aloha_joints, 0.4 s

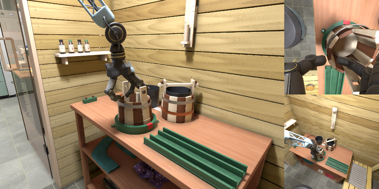R joints 23 34 -28 114 31 32 -32, 504 -435 938, 8 -6 -99, 77 -63 10, 25, tips 0 -25 158, 30 124 158, 0 23 160, -30 126 156. Torso joints 526. Camera -203 -622 1191, 94 14 -31, 14 -99 0
[0.395, 0.600, -0.482, 1.993, 0.534, 0.565, -0.557, 0.16, 0.000, -0.025, 0.158, 0.030, 0.124, 0.158, 0.000, 0.023, 0.160, -0.030, 0.126, 0.156, 0.526]

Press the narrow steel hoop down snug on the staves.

[0.405, 0.566, -0.464, 2.021, 0.558, 0.502, -0.584, 0.17, 0.000, -0.025, 0.158, 0.030, 0.125, 0.157, 0.000, 0.024, 0.160, -0.030, 0.124, 0.157, 0.526]
